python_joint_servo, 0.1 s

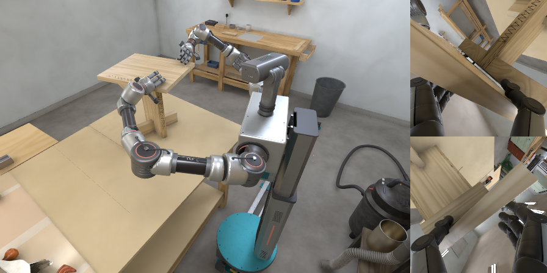R joints 103 65 -68 77 144 -86 -100, 602 -375 443, 17 89 -42, -70 41 58, 86, tips 0 -58 145, 23 56 146, 0 46 147, -23 46 147. L joints 101 24 -91 77 -31 36 76, 637 -101 440, 15 -95 -28, 74 29 -60, 82, tips 0 52 144, 23 -58 146, 0 -48 147, -23 -48 147. Torso joints 733. Base. Camera 56 864 996, 22 -73 -64, -96 -30 0
right.servo_j([1.794, 1.128, -1.188, 1.350, 2.512, -1.496, -1.739])
right.gripper.move(0.086)
right.move_thumb(0.000, -0.058, 0.145)
right.move_index(0.023, 0.056, 0.146)
right.move_middle(0.000, 0.046, 0.147)
right.move_ring(-0.023, 0.046, 0.147)
left.servo_j([1.760, 0.423, -1.581, 1.343, -0.533, 0.623, 1.318])
left.gripper.move(0.082)
left.move_thumb(0.000, 0.052, 0.144)
left.move_index(0.023, -0.058, 0.146)
left.move_middle(0.000, -0.048, 0.147)
left.move_ring(-0.023, -0.048, 0.147)
torso.move(0.733)
base.move(0.000, 0.000, 0.000)

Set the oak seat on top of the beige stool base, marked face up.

right.servo_j([1.826, 1.071, -1.235, 1.254, 2.535, -1.569, -1.661])
right.gripper.move(0.090)
right.move_thumb(0.000, -0.060, 0.145)
right.move_index(0.023, 0.059, 0.146)
right.move_middle(0.000, 0.049, 0.147)
right.move_ring(-0.023, 0.049, 0.147)
left.servo_j([1.793, 0.389, -1.619, 1.259, -0.482, 0.718, 1.393])
left.gripper.move(0.088)
left.move_thumb(0.000, 0.054, 0.145)
left.move_index(0.023, -0.061, 0.146)
left.move_middle(0.000, -0.051, 0.147)
left.move_ring(-0.023, -0.051, 0.147)
